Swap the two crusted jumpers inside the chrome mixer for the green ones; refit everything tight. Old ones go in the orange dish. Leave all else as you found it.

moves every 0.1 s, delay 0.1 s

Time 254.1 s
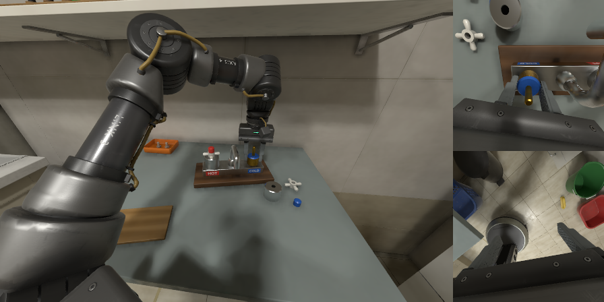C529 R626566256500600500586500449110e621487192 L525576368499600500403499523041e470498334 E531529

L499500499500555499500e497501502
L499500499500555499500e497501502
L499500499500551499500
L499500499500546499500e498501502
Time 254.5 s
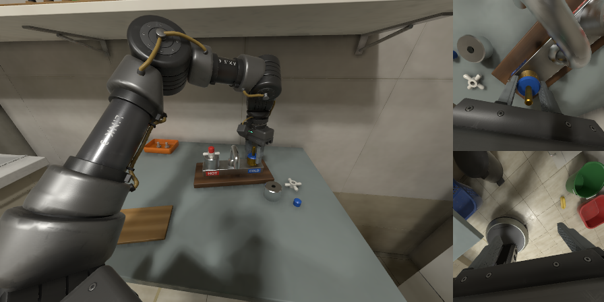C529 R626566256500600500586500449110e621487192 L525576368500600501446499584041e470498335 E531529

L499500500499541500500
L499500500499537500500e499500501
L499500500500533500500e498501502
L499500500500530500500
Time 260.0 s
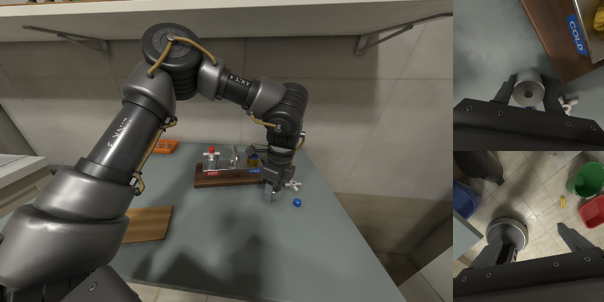C529 R626566256500600500586500449110e621487192 L537592340500600500564500577051e477501334 E531529

L496473510500494500500
L492460518500489500500
L489455524500485500500
L487453529500483500500
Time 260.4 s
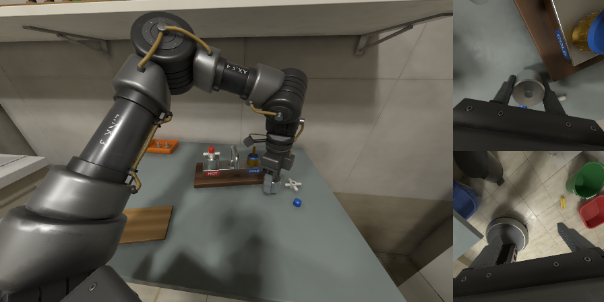C529 R626566256500600500586500449110e621487192 L536582344500600500557500582051e474497332 E531529

L487454530500482500500
L487460530500482500500
L488469529500482500500
L488483530500482501500
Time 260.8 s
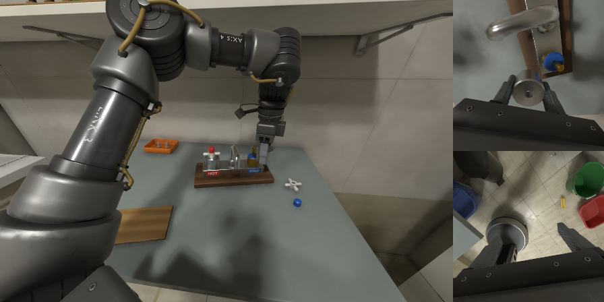C529 R626566256500600500586500449110e621487192 L531564355501600500535500594051e471491327 E531529

L488495528501484501500
L490503522501487500500
L493506515501491500500
L496513507500495500500
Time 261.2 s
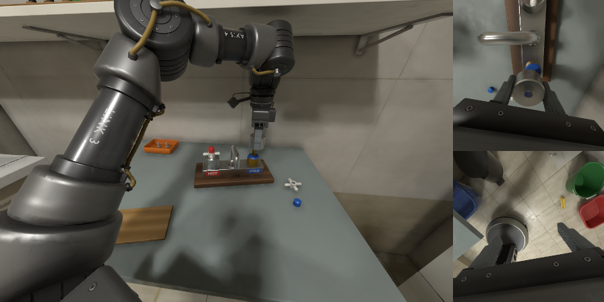C529 R626566256500600500586500449110e621487192 L526560366500600500513500599051e473491327 E531529

L499521502
L501525500
L500522500
L500513500
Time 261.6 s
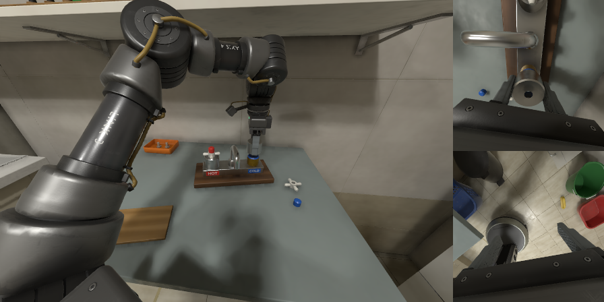C529 R626566256500600500586500449110e621487192 L525567368500600500509500600051e471495331 E531529

hold
hold
hold
hold
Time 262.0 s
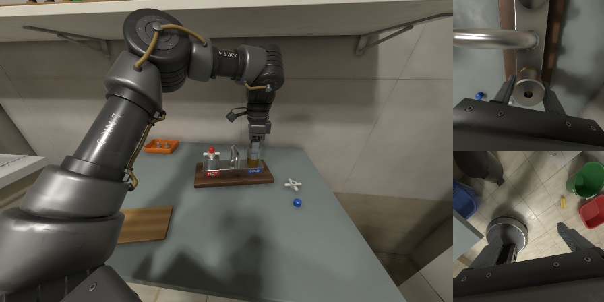C529 R626566256500600500586500449110e621487192 L525571368500600500509500600051e470497333 E531529

L500501500
L500502500
L500503500
L500504500
L500505500
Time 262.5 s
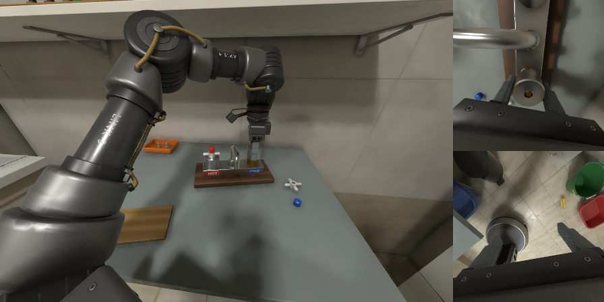C529 R626566256500600500586500449110e621487192 L525572368500600500509500600051e470497333 E531529

L500505500
L500505500
L500505500
L500505500
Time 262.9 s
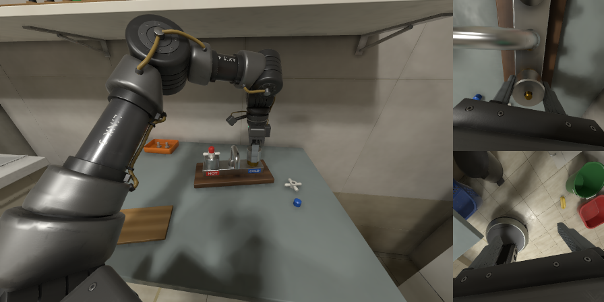C529 R626566256500600500586500449110e621487192 L525574368500600500509500600051e470498335 E531529

L500505500
L499505500
L499505500
L500505500
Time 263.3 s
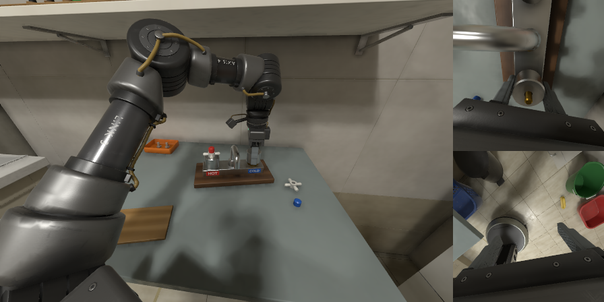C529 R626566256500600500586500449110e621487192 L525576368500600500509500600051e470499336 E531529

L500505499
L500505499
L500505500
L500504500
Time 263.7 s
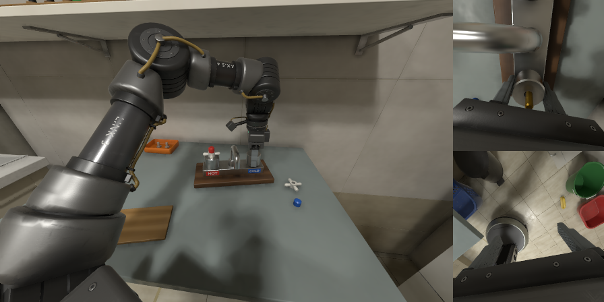C529 R626566256500600500586500449110e621487192 L525578368500600500509500600051e469500337 E531529

hold
L499501500500500500517
hold
hold
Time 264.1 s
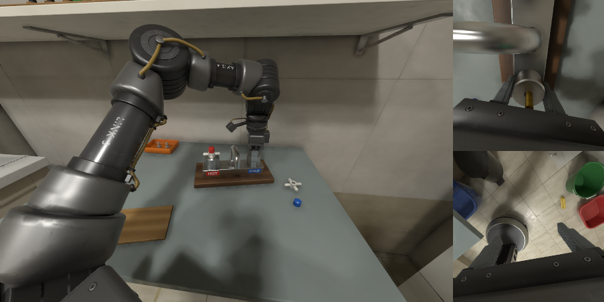C529 R626566256500600500586500449110e621487192 L525579368500600500509500600054e469501337 E531529

hold
hold
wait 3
L500487500
L501474500
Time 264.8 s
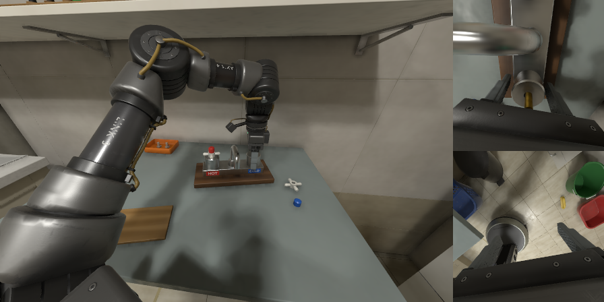C529 R626566256500600500586500449110e621487192 L525579368500600500509500600068e469501337 E531529

L502466499500501500500
L505470497500503500500
L514482492500507500500
L524495487500512500484
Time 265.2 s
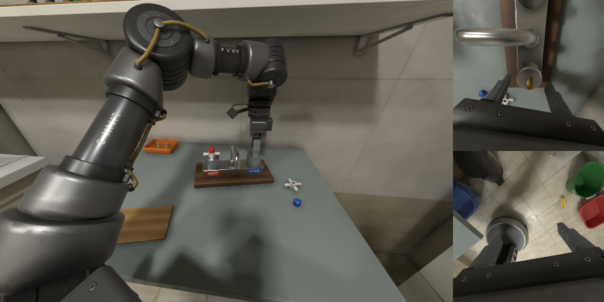C529 R626566256500600500586500449110e621487192 L526567368501600500512500599068e472496332 E531529

L533507482500517501500
L537515480500519500500
L539523479500520500500
L539528480500520500500
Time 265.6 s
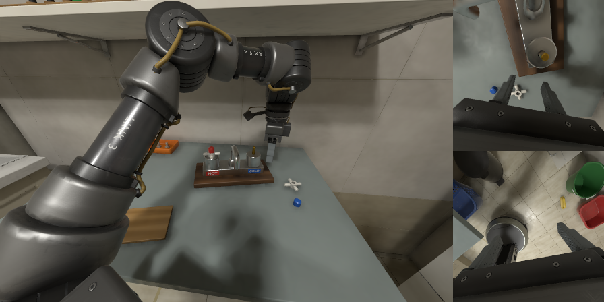C529 R626566256500600500586500449110e621487192 L540570360500600500535500594052e482496328 E531529

L539530480500520500500
L537529480500519499500
L529526484500515499500
L519521489500510499500
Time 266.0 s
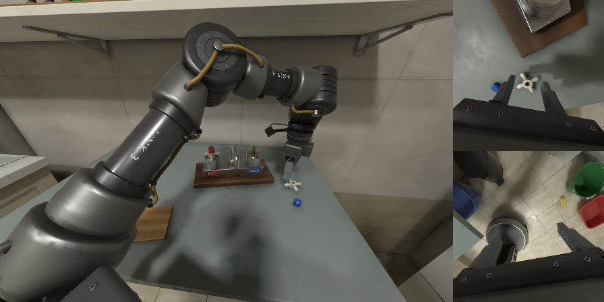C529 R626566256500600500586500449110e621487192 L555582352500600500559500581052e494502326 E531529

L509513495500505500500
hold
hold
hold
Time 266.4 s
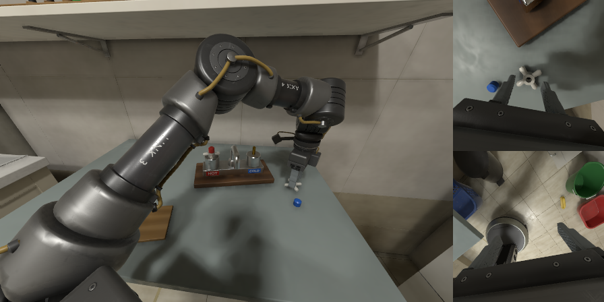C529 R626566256500600500586500449110e621487192 L559587350500600500564500577052e499506325 E531529

hold
L499504501
L499508501
L499511501500499500500
L499510501
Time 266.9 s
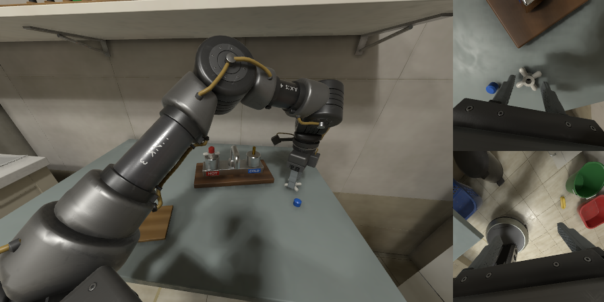C529 R626566256500600500586500449110e621487192 L559588351500600500564500577052e498507326 E531529

L499507501
L499503500
hold
L500500500
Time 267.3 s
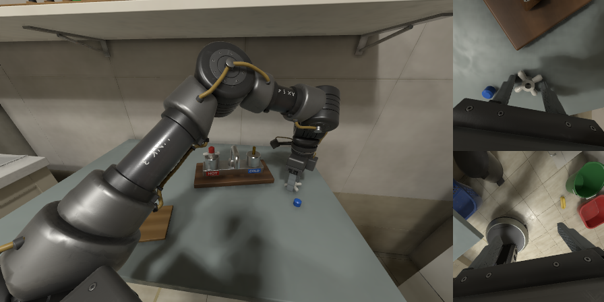C529 R626566256500600500586500449110e621487192 L558591351500600500563500577052e498508327 E531529

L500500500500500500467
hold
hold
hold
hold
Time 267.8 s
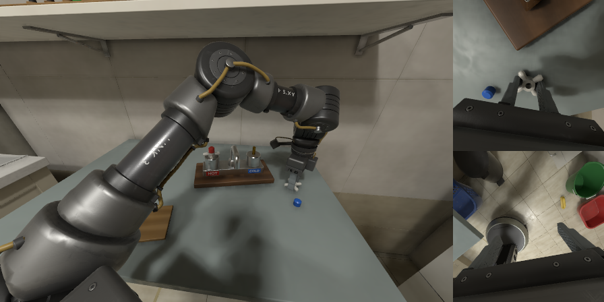C529 R626566256500600500586500449110e621487192 L558591351500600500563500577034e498508327 E531529

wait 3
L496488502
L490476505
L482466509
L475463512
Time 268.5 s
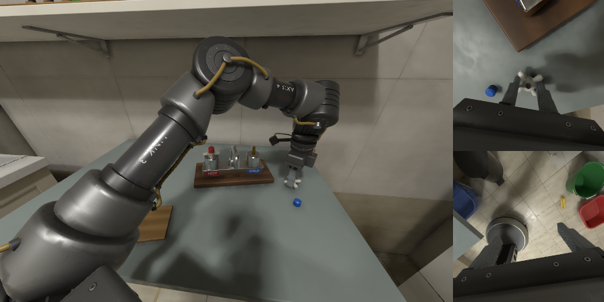C529 R626566256500600500586500449110e621487192 L556587352500600500563500577034e496505326 E531529

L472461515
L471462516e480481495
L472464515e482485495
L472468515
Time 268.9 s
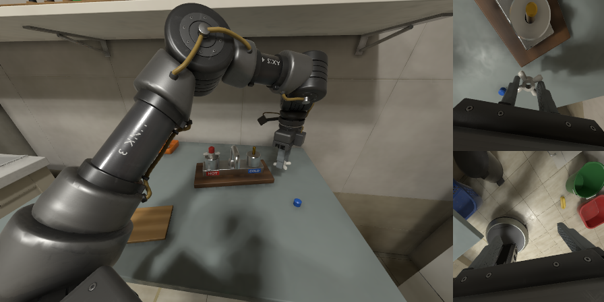C529 R626566256500600500586500449110e621487192 L546572357500600500563500577033e488497324 E531529

L471474515
L471480515
L472489515
L473497514500499500500
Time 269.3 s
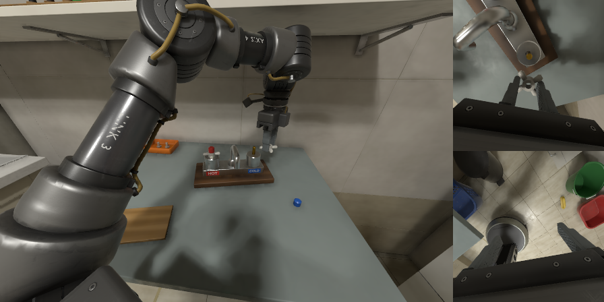C529 R626566256500600500586500449110e621487192 L534560363500600500563500577033e481491323 E531529

L479502511
L486503507
L493502503
L498501501
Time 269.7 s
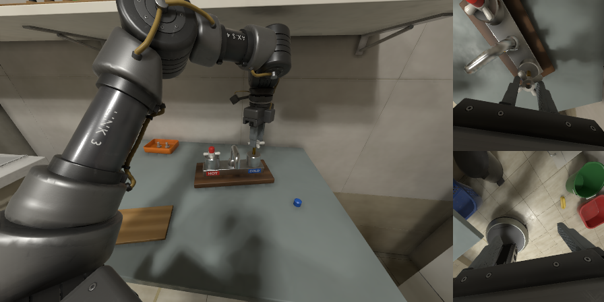C529 R626566256500600500586500449110e621487192 L526560368500600500563500578033e475490325 E531529

hold
hold
hold
hold
L500502500
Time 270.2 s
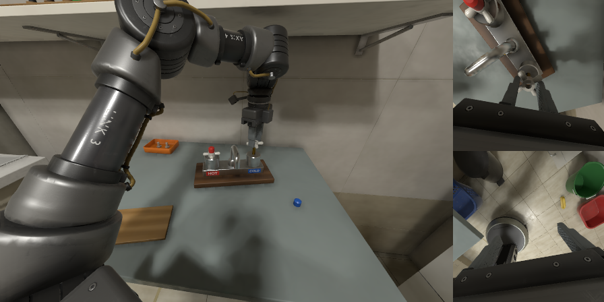C529 R626566256500600500586500449110e621487192 L525560368500600500563500578033e474490325 E531529

L500504500
L500505500
L500505500
L500505500
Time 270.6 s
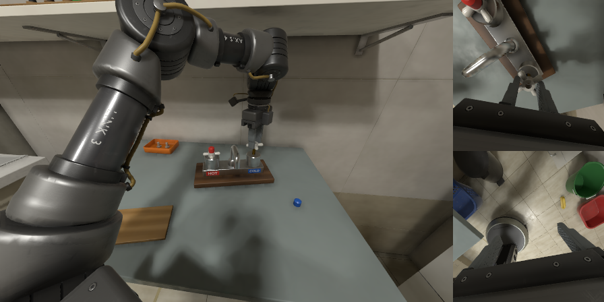C529 R626566256500600500586500449110e621487192 L525562368500600500563500578033e474491326 E531529

L499505500
L499505500
L500505500
L500505500
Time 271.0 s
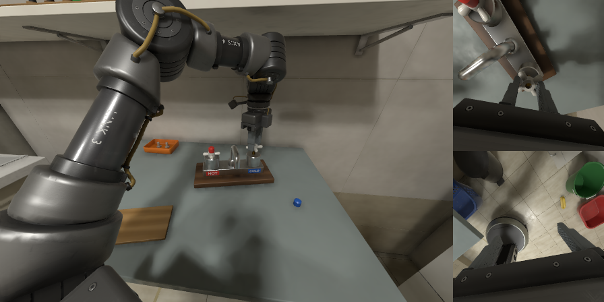C529 R626566256500600500586500449110e621487192 L525564368500600500563500578033e473492327 E531529

L500505500e498505507
L500505500e497507508
L500506500e498506507
L500505500
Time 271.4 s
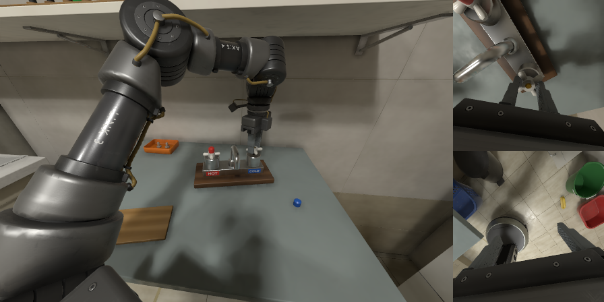C529 R626566256500600500586500449110e621487192 L525567368500600500563500578033e472493329 E531529

L500505500
L500505499
L499505500
hold
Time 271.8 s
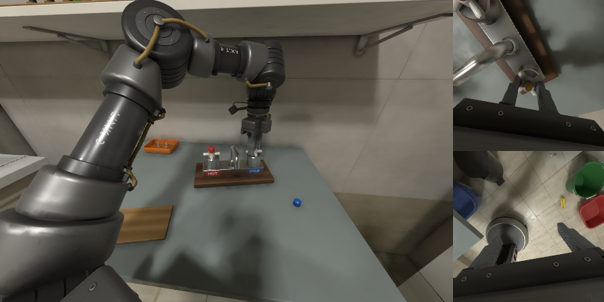C529 R626566256500600500586500449110e621487192 L525569368500600500563500578033e472495331 E531529

L500501500500500500519
hold
hold
hold
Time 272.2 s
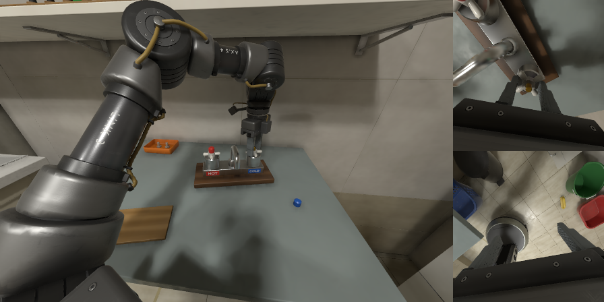C529 R626566256500600500586500449110e621487192 L525569368500600500563500578047e471495331 E531529

hold
hold
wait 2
L500490500
L501481499
